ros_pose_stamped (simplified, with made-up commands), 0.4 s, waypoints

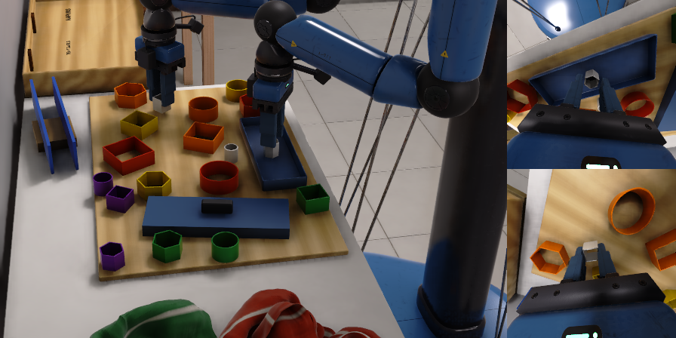R 496 -202 777, 0 0 -100, -62 78 0, 25. L 309 0 783, 0 0 -100, 50 87 0, 32. Base. Camera 611 1307 1550, -17 -83 -53, -98 19 2
right_pose: {position: {x: 0.4956, y: -0.2024, z: 0.7768}, orientation: {x: -0.329, y: 0.944, z: -0.002, w: 0.001}}
right_gripper: {position: 0.0254}
left_pose: {position: {x: 0.3095, y: -0.0005, z: 0.7832}, orientation: {x: -0.258, y: -0.966, z: -0.002, w: 0.000}}
left_gripper: {position: 0.0324}
base: {forward: 0.0000, left: 0.0000, turn_left: 0.000}

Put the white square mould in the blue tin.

right_pose: {position: {x: 0.4861, y: -0.1958, z: 0.8129}, orientation: {x: -0.300, y: 0.954, z: -0.001, w: -0.002}}
right_gripper: {position: 0.0228}
left_pose: {position: {x: 0.3473, y: 0.0154, z: 0.8004}, orientation: {x: -0.262, y: -0.965, z: -0.002, w: 0.000}}
left_gripper: {position: 0.0435}
